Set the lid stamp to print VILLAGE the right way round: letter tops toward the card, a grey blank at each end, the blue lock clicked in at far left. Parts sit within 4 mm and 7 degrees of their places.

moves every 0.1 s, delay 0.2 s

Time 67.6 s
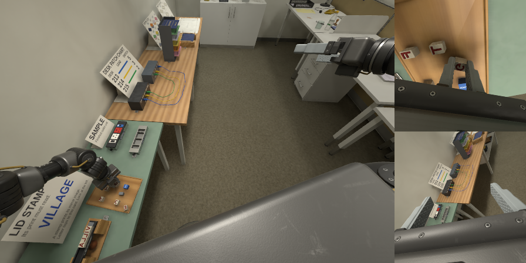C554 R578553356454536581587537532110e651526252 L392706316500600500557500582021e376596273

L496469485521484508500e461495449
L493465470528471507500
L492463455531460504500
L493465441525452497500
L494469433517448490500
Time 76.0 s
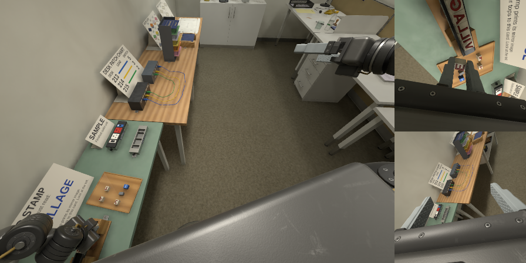C554 R578553356454536581587537532110e651526252 L395679263477593528423465554021e352594219

L487506458487474481500
L493509470488481481500
L497510482491488484500
L499508492495495491500
L500505498498498496500
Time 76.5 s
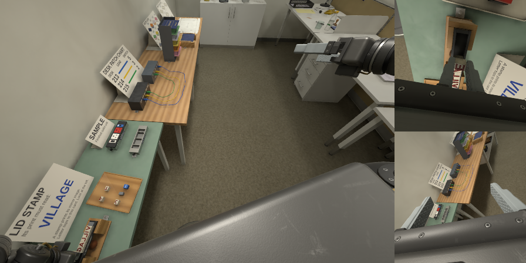C554 R578553356454536581587537533110e652526252 L386681242492600505401491513021e347581206

hold
L500501500
hold
hold
L500502502
L500505503499501500500
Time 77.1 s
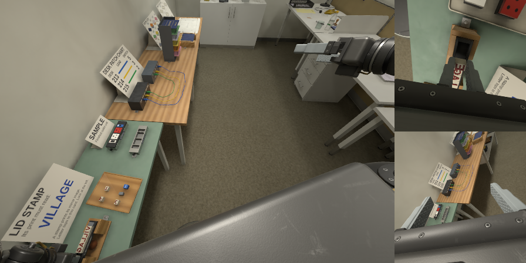C554 R578553356454536581587537532110e651526252 L386683240500600500400500508021e346579205

L500507503
L500507502
L500507501
L500507501
L500505501
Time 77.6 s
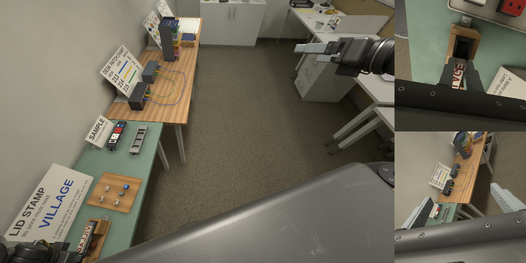C554 R578553356455536581587537532110e651526252 L386686241500600499400500509021e347582206

L500502502
hold
hold
hold
L500501500500500500513
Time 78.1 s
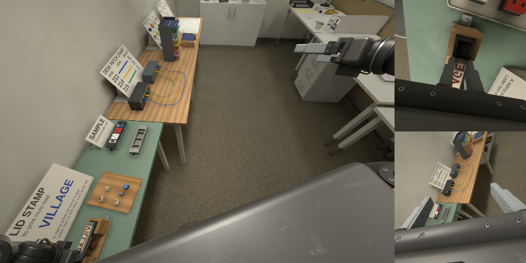C554 R578553356455536581587537532110e651526252 L386688242500600499400500509021e347583207

hold
hold
L500500500
hold
L500497500
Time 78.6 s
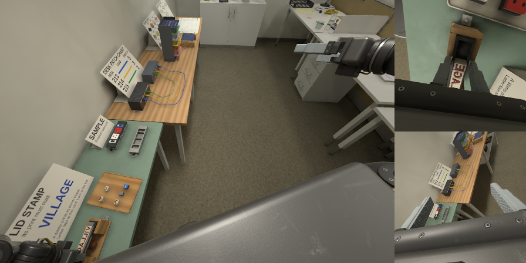C554 R578553356454536581587537533110e651526252 L386688242500600499400500509034e347583207

L500494500
L500490501501500501500
L500488503502500503500
L500490511506500510500
L500494521512499517500
L504496537518499520500
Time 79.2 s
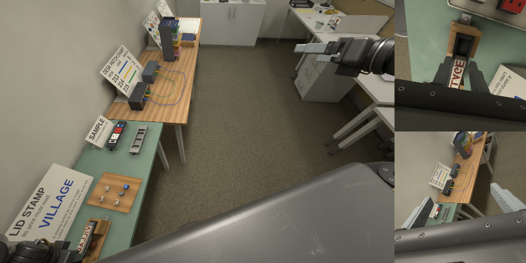C554 R578553356455536581587537532110e651526252 L386684242498600500400498509034e347582207

L507497550520500518500
L511498557517500510500
L513500559513500502500
L515502561510500497500
L516506561507500494500
